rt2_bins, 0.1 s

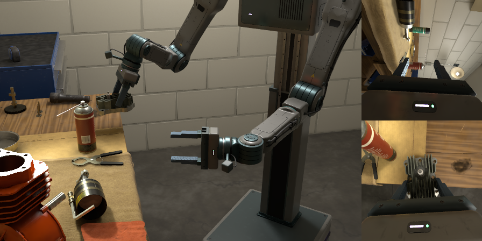R 512 -433 115, 34 -26 -91, -61 -79 0, 73. L 724 -31 127, 49 -87 0, 0 0 100, 66. Camera 1632 598 709, -76 -51 -41, -56 83 -1

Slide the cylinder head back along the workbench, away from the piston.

0 129 110 127 128 128 132 110 128 128 128 128 128 128 102
